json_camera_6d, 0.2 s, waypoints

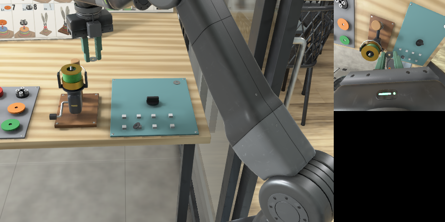R -204 -152 1089, -4 80 60, 89 -24 38, 22. Base. Camera 734, 4 -80 -60
{"arm": {"position": [-0.204, -0.152, 1.089], "rotation": [-0.451, -0.553, 0.701, 0.892, -0.245, 0.381], "gripper": 0.022}, "base": [0.000, 0.000, 0.000]}

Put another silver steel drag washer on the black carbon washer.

{"arm": {"position": [-0.244, -0.146, 1.067], "rotation": [-0.493, -0.539, 0.683, 0.869, -0.267, 0.416], "gripper": 0.018}, "base": [0.000, 0.000, 0.000]}
